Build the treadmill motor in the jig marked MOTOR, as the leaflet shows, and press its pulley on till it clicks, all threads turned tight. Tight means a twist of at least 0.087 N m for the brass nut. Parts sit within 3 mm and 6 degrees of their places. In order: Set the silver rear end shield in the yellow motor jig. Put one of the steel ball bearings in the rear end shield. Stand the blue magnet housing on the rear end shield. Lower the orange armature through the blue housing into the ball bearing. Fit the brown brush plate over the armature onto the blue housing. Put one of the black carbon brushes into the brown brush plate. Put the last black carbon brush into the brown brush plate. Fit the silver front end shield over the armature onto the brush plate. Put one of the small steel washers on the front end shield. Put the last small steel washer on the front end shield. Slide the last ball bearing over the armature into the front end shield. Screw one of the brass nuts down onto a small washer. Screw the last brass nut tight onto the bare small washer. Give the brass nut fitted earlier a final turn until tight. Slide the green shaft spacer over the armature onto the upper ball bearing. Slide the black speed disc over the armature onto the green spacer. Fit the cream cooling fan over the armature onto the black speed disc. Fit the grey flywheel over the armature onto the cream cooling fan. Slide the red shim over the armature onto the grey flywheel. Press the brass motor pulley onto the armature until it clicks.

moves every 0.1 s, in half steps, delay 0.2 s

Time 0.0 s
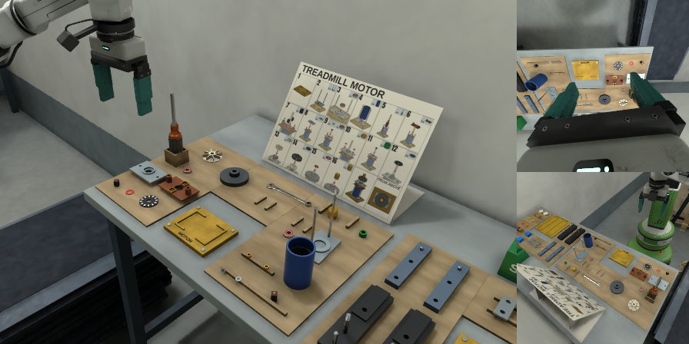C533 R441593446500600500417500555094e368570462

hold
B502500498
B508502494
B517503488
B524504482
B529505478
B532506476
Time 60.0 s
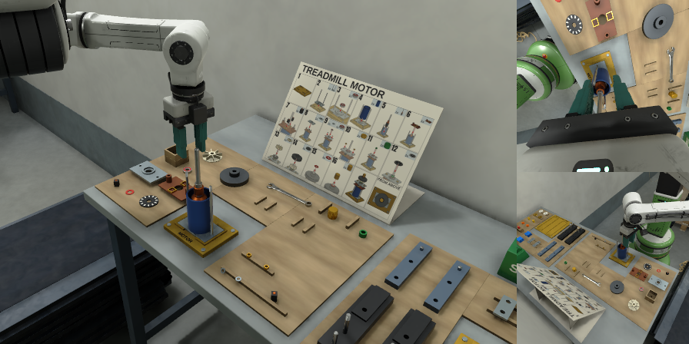C533 R468630463500600500577501563042e387566476

R477596557500488500500
R481574543502490499500
R490550528502492499500
R496524514
hold
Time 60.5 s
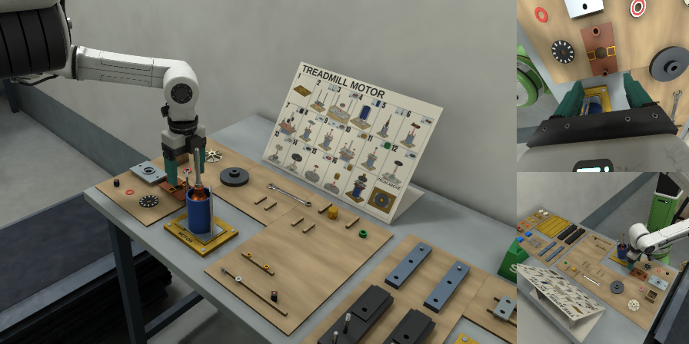C533 R462656478499600500569501572072e382578469

hold
R500498500
hold
R500506500
R502522499
R502534499
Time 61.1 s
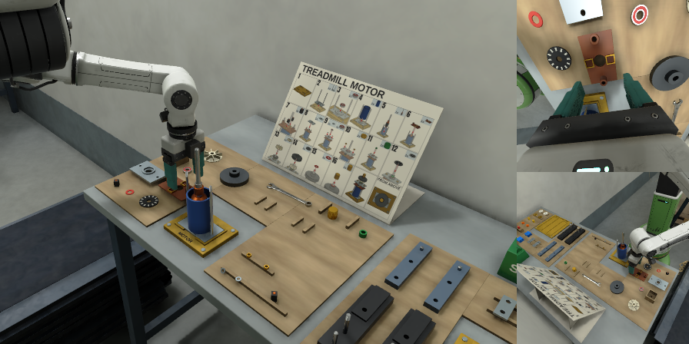C533 R461659480500600500568500574072e382579468

R502540499
R500534500
R500524500
R500514500
hold
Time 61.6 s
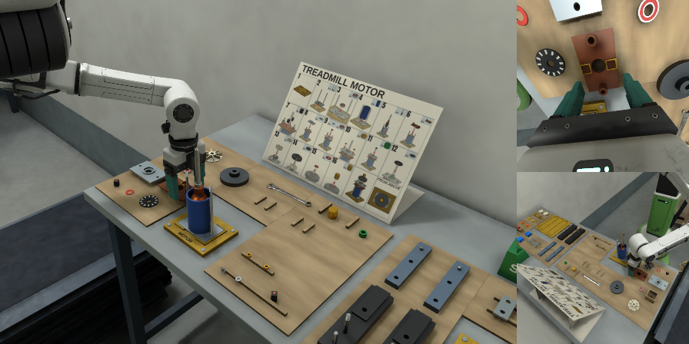C533 R461667480500600500568500574072e384583467

hold
R499498498500500500460
R499498498500500500460
R500498500500500500460
hold
R500500500500500500460
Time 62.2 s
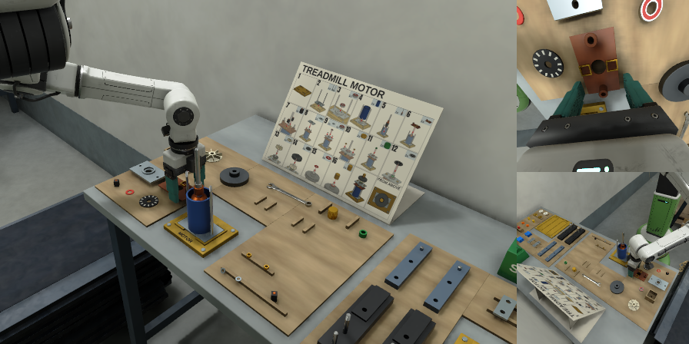C533 R461669480500600500568500574069e384584467

R500500500500500500490
R500500500500500500490
R500500500500500500490
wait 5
R499478498
R499452498
R500424500e488456516
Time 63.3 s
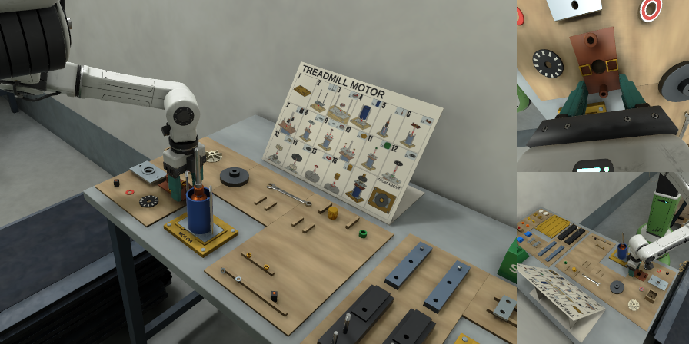C533 R461669480500600500568500574058e384584467

R502404499
R503392495
R505390488
R510392478
R517398466
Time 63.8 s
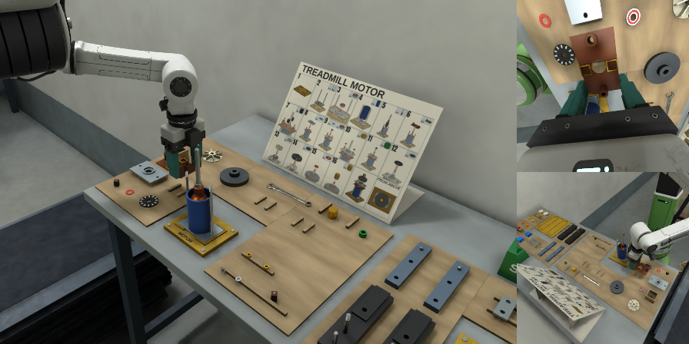C533 R461651480500600501568500574058e381574470

R525406451e517456524
R530414439e529460527
R535424427e544470529
R539434420e557478531
R540440417e570482532
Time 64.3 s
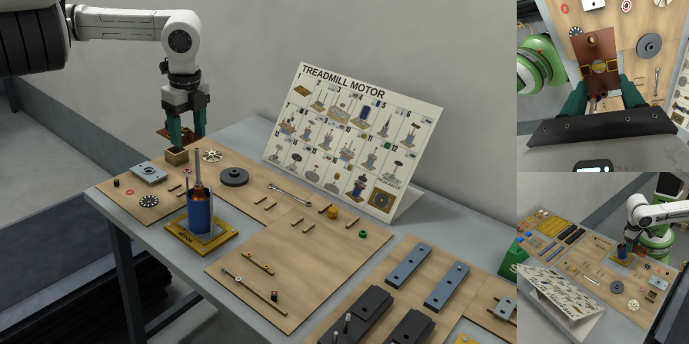C533 R467622469500600501568500574058e384562476

R540446417e578482531
R539472422e581494526
R534502430e574508518
R521526456
R508536483
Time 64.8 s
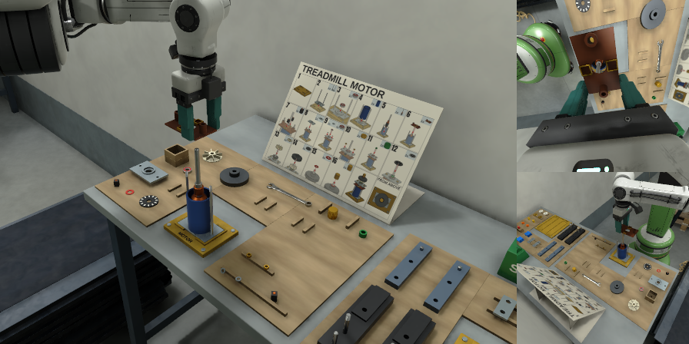C533 R477608448500600501568500574058e403557484

R501526498
hold
R500500500
hold
hold
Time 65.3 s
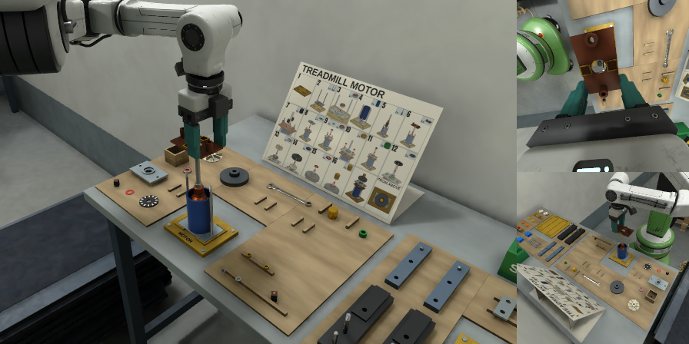C533 R480614442500600500568500574058e409561484

R500518500
R502536499
R502554499
R500562500
R500564500
R500558500
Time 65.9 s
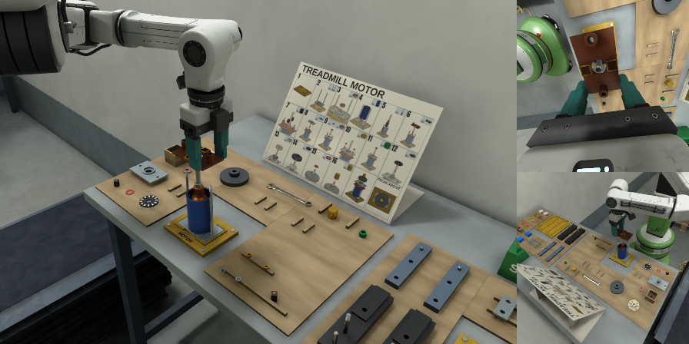C533 R480623442499600500568500573058e409565483

R500544500
R500528500
R498520501
R499518498
R499518498
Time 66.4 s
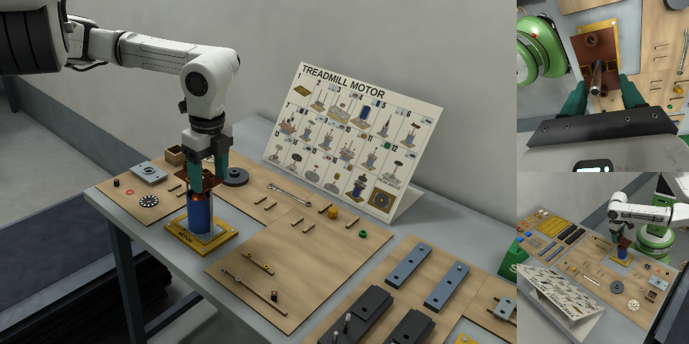C533 R480635442500600500568500573058e407572481

R500518500
R500518500
R500518500
R500518500
R500518500
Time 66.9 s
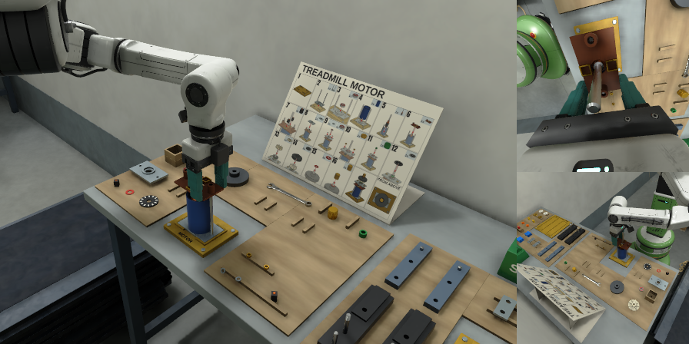C533 R480640442500600500568500574058e407575480

R500518500
R500516500
R500510500
hold
hold
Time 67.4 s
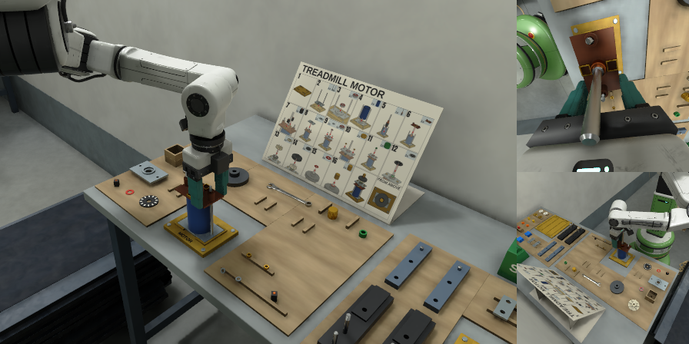C533 R480645442500600500568500573058e406577479

R500500500499500498510
R500500500499500498509
R500502500500500500500
hold
hold
hold
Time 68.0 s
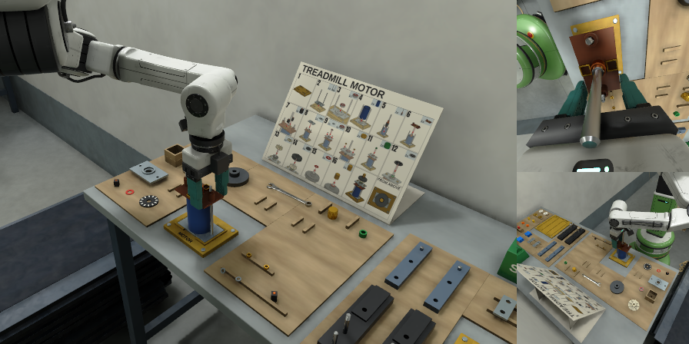C533 R480645442500600500568500573065e406578478

hold
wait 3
R500478500
R500454500e505474511
R499432498e507462517
R499416498
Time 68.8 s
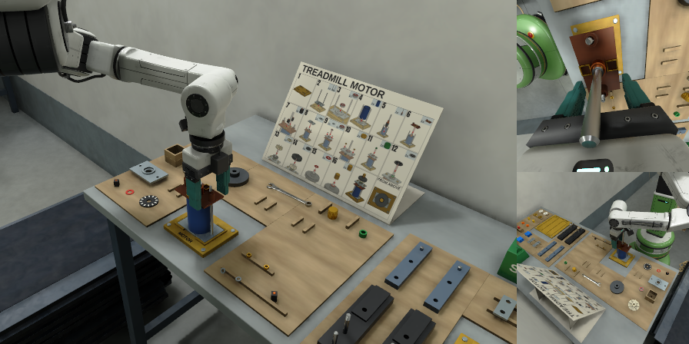C533 R480644442500600500568500573067e406577479

R500398500
R497386503500498500500
R483388511500494500500
R462404526501488502460
R438460545501480502460e415470481
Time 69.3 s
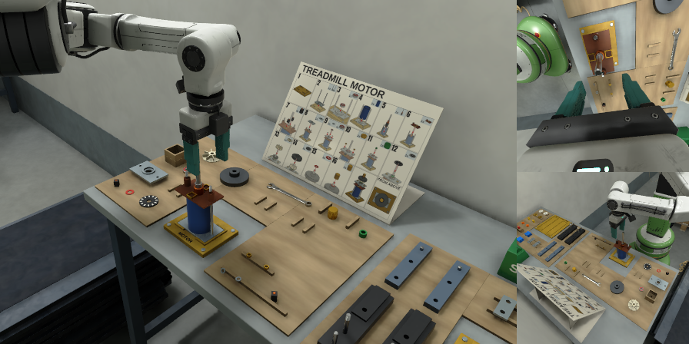C533 R479620442500600500567500574067e408565483

R421518559501474502460e386498461
R418558562501472502500
R421572559501472504500
R423576558501474504464
R423576558501474502500
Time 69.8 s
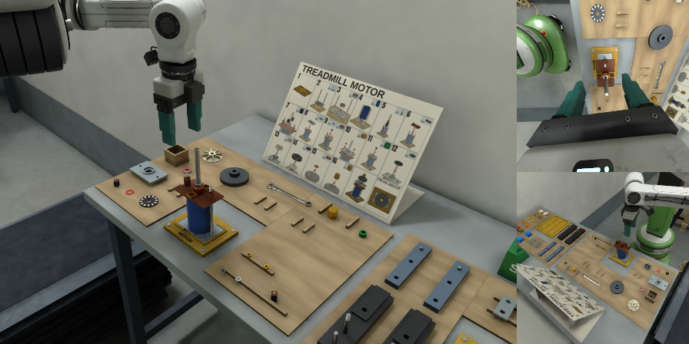C533 R464614454499600501553500585062e385560477

R423576556501474502500
R423576556503474503500e439520441
R423576556503474503500e449516446
R423576558501474502500e458518450
R425576557501474502500
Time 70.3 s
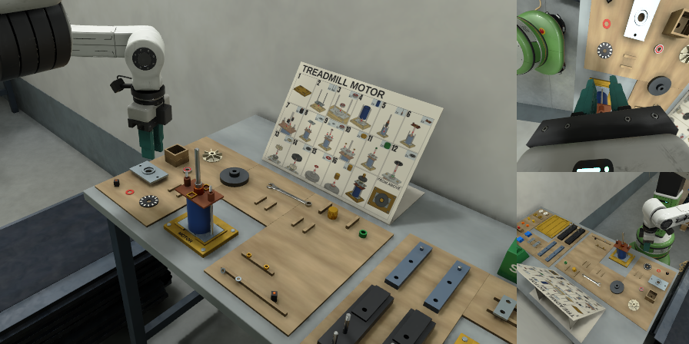C533 R443635469496600501531501595026e364567460

R425574556502474501500
R428572552503476503500
R435564548501478504500
R450550536501484502500
R466532525502488499500
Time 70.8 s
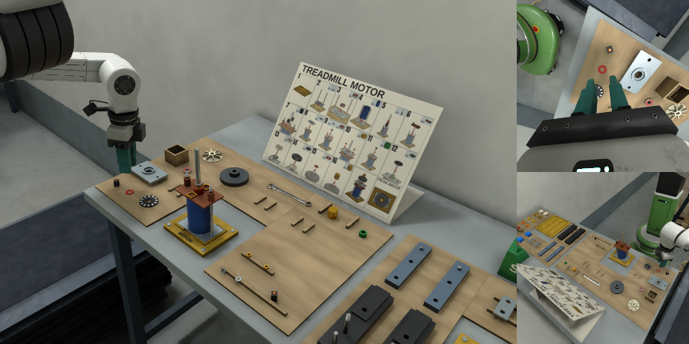C533 R423655484494600500508500600026e356574448

R484516511
R495504504
hold
hold
hold
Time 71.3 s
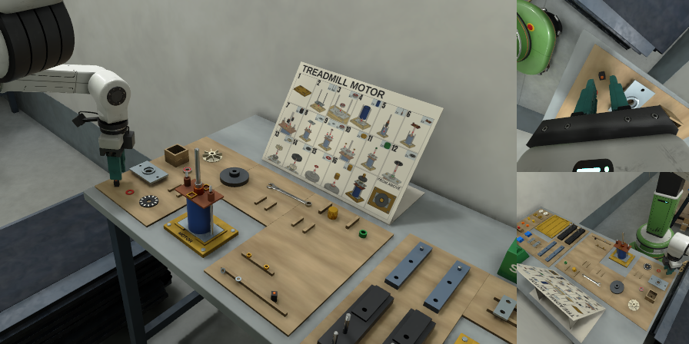C533 R415663490494600500499500600026e355577445

R502516501501498502500
R504532501501496502500
R504532499498496501500
R502520499
R501510502
R502504499
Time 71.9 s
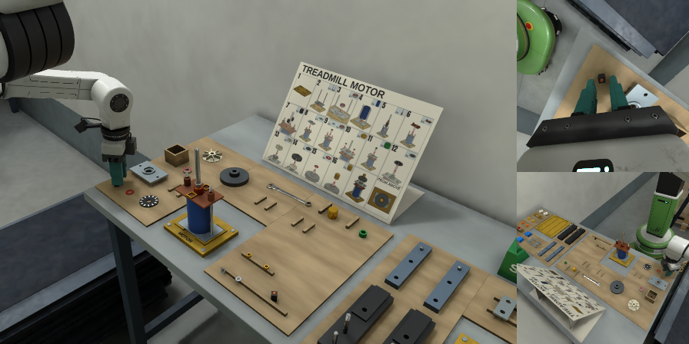C533 R416668490493600500497500600026e357580446

hold
R500500500502500499497
hold
R500498500500500500500
hold
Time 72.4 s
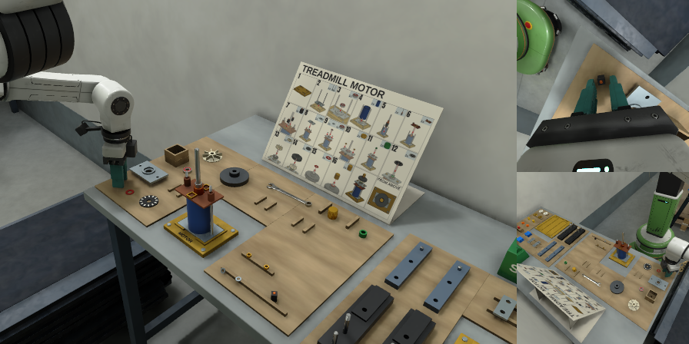C533 R416669490493600500497500600026e357581446

R500500500500500500497
hold
R499500498500500500497
hold
R500498500500500500497
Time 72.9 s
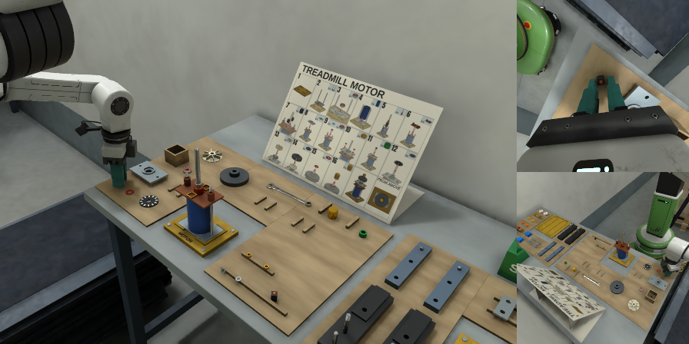C533 R416669490493600500497500600020e357581446

hold
R500500500500500500497
hold
R500500500500500500497
hold
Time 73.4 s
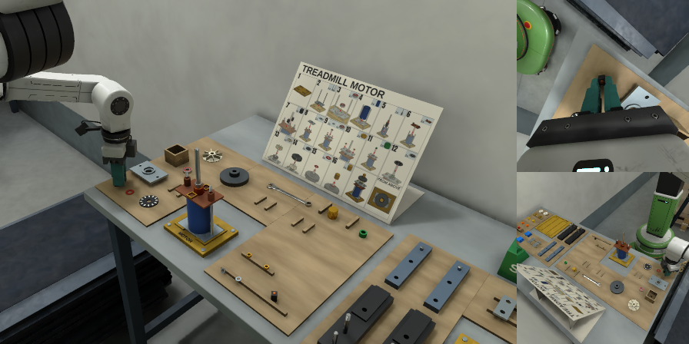C533 R416669490493600500497500600012e357581446

hold
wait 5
R500478500
R503452497500498500500
R521424487498492501500
R543408475496486501500e500464523
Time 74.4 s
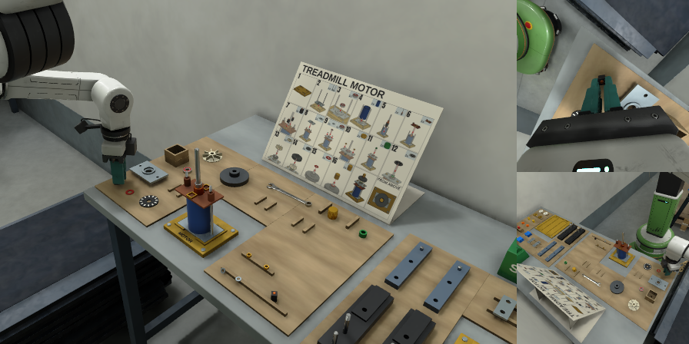C533 R416668490493600500497500600011e357580446

R568408461496476501500e516474535
R583418450494468502500e532488545
R594426443492466502500e546504551
R596426443492466502500e558508554
R596426443492464502500
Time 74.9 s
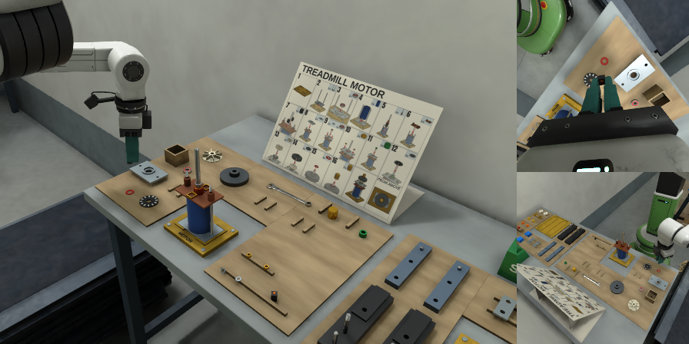C533 R432644481492600495477503597011e359573452

R596426445492464502500e571488565
R596428445492464502500e579470571
R594426445494466502500e584452571
R596426443494466502500e588452566
R594430445492464502500e595466555
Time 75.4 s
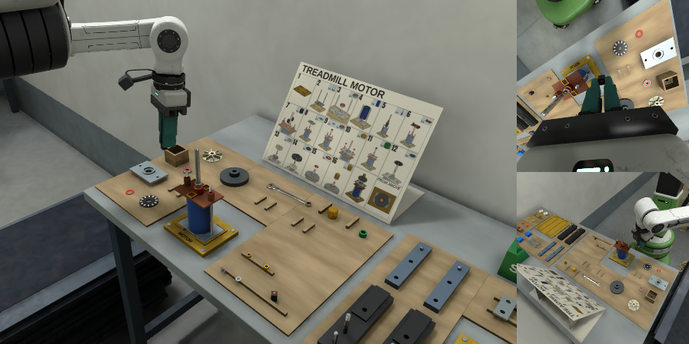C533 R457624466493599487447508585011e376571468

R585458450492468502500e588490539
R568494461494474502500
R539540478498484499500
R514576492
R501592498
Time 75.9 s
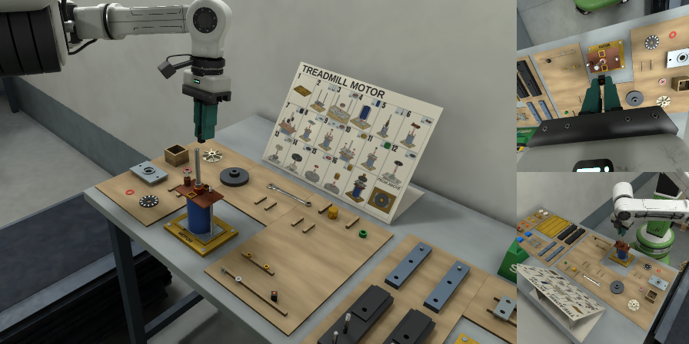C533 R478614454495598481427510567011e399565481

R500590500e495542483
R498574501
R498554501
R500530500
hold
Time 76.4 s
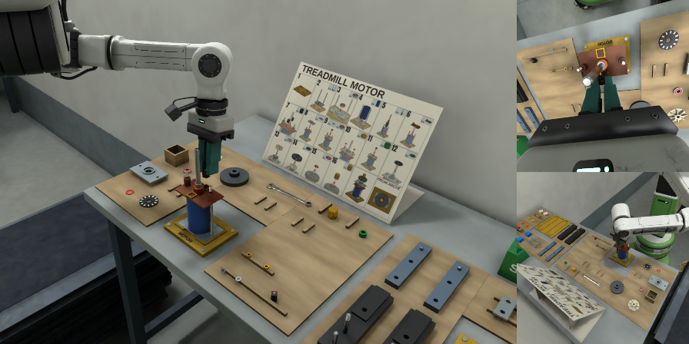C533 R479636453496598480426510566011e399576477

hold
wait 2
R499506498
R499514496
R499514496
R500508500
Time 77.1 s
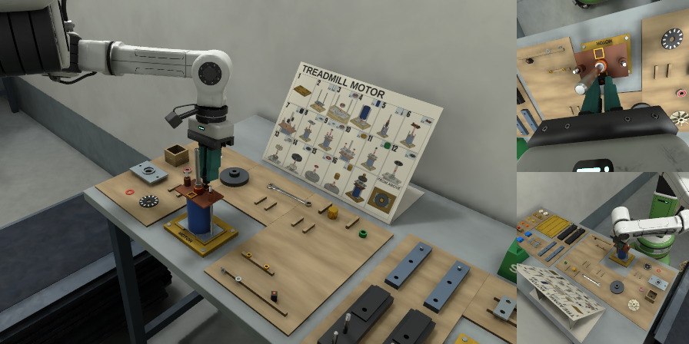C533 R479639453496598481426510566011e399579476

R499504504
R500502506
R500502506509500502500
R501502502517500501500
R499504498521500502500
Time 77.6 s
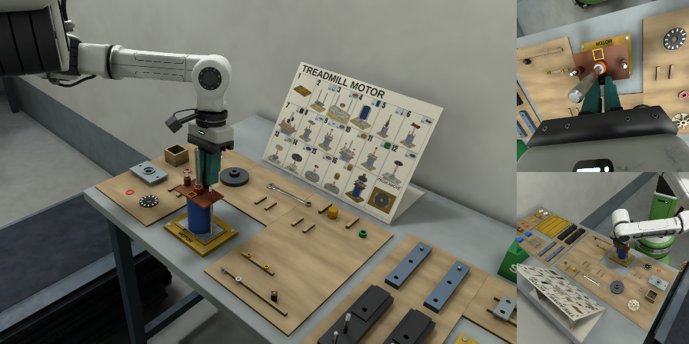C533 R479641453496598480426511566011e399580476

R501506498519498501500
hold
R500502500504500499500
hold
hold
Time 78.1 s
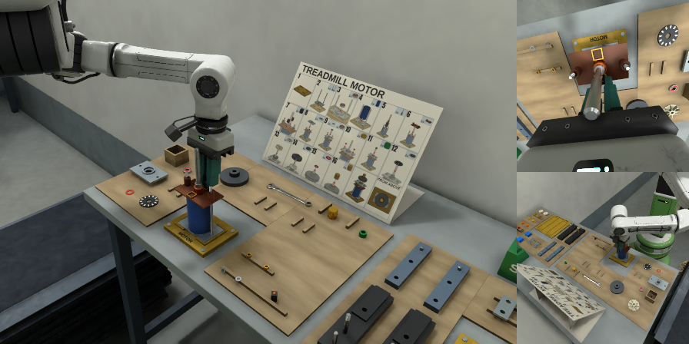C533 R479642453495600494425500567011e401578477

R500502500500500500509
hold
hold
hold
hold
hold
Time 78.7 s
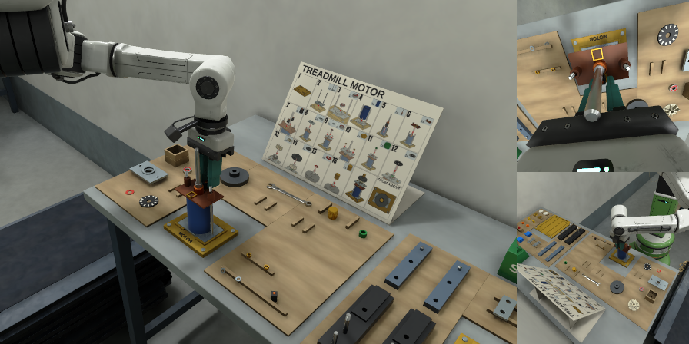C533 R479642453495600495426500567020e401578477

R500478500
R500452500
R500422500e505458517
R499400498e511442522
R501384496500504500500
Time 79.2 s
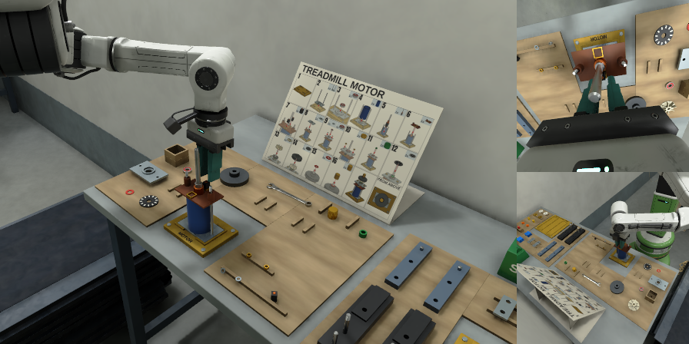C533 R479636453496600495426500567020e401576478

R507384488500514500500
R520414467499544498500
R534456446501574498500
R544512431501592496500e585496513
R548556423501600496500e589518505
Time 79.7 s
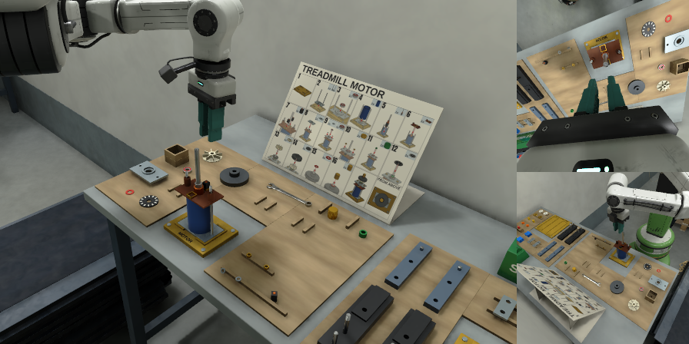C533 R481610449496600496442501581020e407562484

R548580421500604494500e590534494
R550584421500604494500e593530491
R548584421501604496500
R548584423503604497500
R548584421504604499500
